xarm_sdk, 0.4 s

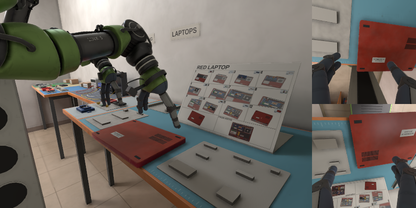R 259 -211 928, 25 16 -95, -8 99 15, 126, tips 0 -74 145, 12 73 146, -12 73 146. L 252 79 927, 1 -14 -99, 4 -99 14, 110, tips 0 65 146, 12 -62 147, -12 -62 147. Base. Camera -71 -600 1089, 62 75 -24, 76 -65 -5
right.set_servo_cartesian([259.5, -211.1, 928.1, 171.2, 15.2, -177.8])
right.set_gripper_position(850)
right.move_thumb(0.0, -73.7, 145.4)
right.move_index(11.5, 72.7, 146.4)
right.move_middle(-11.5, 72.7, 146.4)
left.set_servo_cartesian([252.4, 79.1, 926.6, 172.2, -0.4, 2.5])
left.set_gripper_position(740)
left.move_thumb(0.0, 64.5, 146.0)
left.move_index(11.5, -62.3, 146.9)
left.move_middle(-11.5, -62.5, 146.9)
base.move(0.0, 0.0, 0.0)

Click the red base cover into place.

right.set_servo_cartesian([259.5, -214.8, 932.0, 171.3, 15.3, -177.8])
right.move_thumb(0.0, -73.9, 145.3)
right.move_index(11.5, 72.8, 146.3)
right.move_middle(-11.5, 72.8, 146.5)
left.set_servo_cartesian([252.0, 82.0, 929.8, 172.3, -0.3, 2.5])
left.set_gripper_position(746)
left.move_thumb(0.0, 65.0, 146.1)
left.move_index(11.5, -61.9, 147.0)
left.move_middle(-11.5, -62.0, 146.9)
base.move(0.0, -0.1, 0.0)
